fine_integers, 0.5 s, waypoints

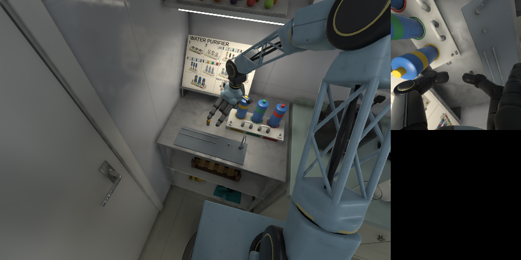R 691 207 969, 10 -2 -100, -82 57 -9, 28, tips 0 -27 158, 30 124 158, 0 24 160, -30 125 157. Base. Camera 11 222 1674, 57 15 -81, 25 -97 0
69148,20720,96903,-14230,27104,-937,2753,0,-2681,15827,3035,12380,15787,0,2402,16022,-3034,12496,15673,0,0,0

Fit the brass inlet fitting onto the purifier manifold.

68373,32322,88684,-6937,30696,-80,2759,0,-2756,15832,3034,12516,15729,0,2369,16035,-3034,12530,15689,-16,1,3
